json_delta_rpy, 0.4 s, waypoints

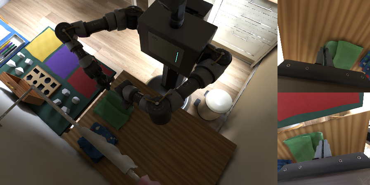R 428 -260 874, -3 2 -100, -100 1 3, 3. L 428 -51 875, -3 -2 -100, 100 -1 -3, 5. Base. Camera 618 267 1949, -25 -28 -93, -60 79 -8

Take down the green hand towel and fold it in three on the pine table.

{"right": {"position": {"x": 81.2, "y": -2.3, "z": 15.9}, "rotation": {"roll": 3.0, "pitch": 4.4, "yaw": 0.1}, "grip": 0.00}, "left": {"position": {"x": 81.9, "y": 0.6, "z": 16.6}, "rotation": {"roll": -3.1, "pitch": 5.0, "yaw": -0.3}, "grip": 0.04}}
